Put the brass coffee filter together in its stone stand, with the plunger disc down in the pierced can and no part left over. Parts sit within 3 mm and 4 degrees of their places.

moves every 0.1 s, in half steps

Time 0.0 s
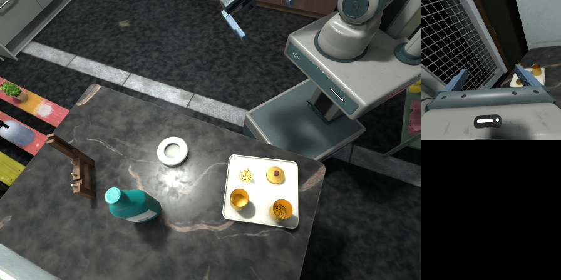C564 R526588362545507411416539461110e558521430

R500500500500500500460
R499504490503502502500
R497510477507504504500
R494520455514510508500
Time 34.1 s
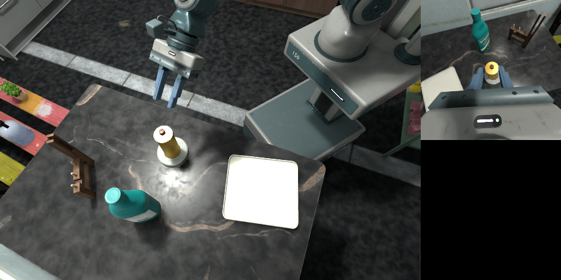C564 R465612326460569440417500555034e551519392

hold
hold
hold
hold
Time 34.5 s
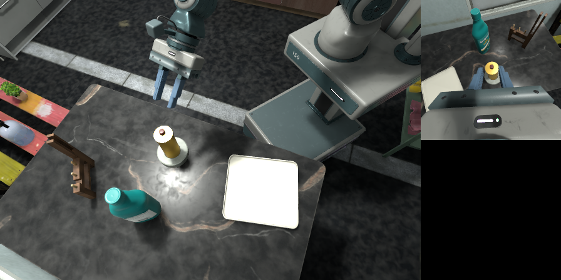C564 R465612326460569440417500555034e551519392

hold
hold
hold
hold
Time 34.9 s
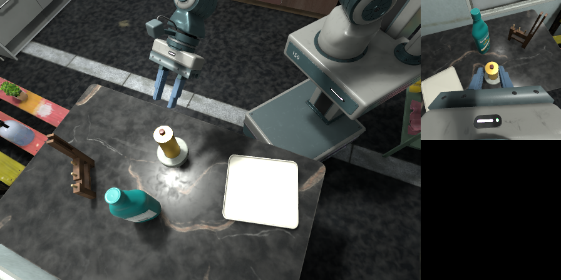C564 R465612326460569440417500555034e551519392

done
